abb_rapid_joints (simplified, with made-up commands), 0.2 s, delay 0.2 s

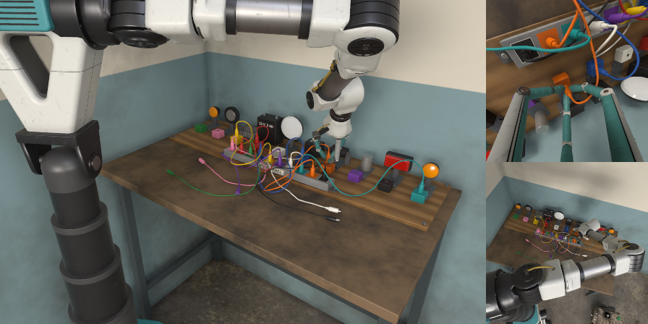R joints 67 93 -105 105 70 -26 12, 462 -601 62, 46 5 -89, 87 19 46, 7, tips 0 -10 198, 9 6 198, -8 4 198. Torso joints 458. Base. Camera -655 -488 608, 88 13 -46, 14 -99 -1
MoveAbsJ [67.0,93.1,-105.3,104.8,69.6,-26.0,11.6], v10, fine, tool0;
g_MoveTo 7.2;
Set_thumb [0.0,-10.1,197.6];
Set_index [9.1,6.1,198.4];
Set_middle [-7.9,4.2,198.0];
Set_torso [457.7];
Set_base [0.0,0.0,0.0];

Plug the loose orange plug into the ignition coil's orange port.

MoveAbsJ [66.6,92.4,-105.5,104.1,69.4,-25.8,11.9], v20, fine, tool0;
g_MoveTo 6.1;
Set_thumb [0.0,3.5,193.1];
Set_index [-10.4,-5.9,189.9];
Set_middle [10.6,-6.0,189.5];
Set_base [-0.1,0.0,0.0];
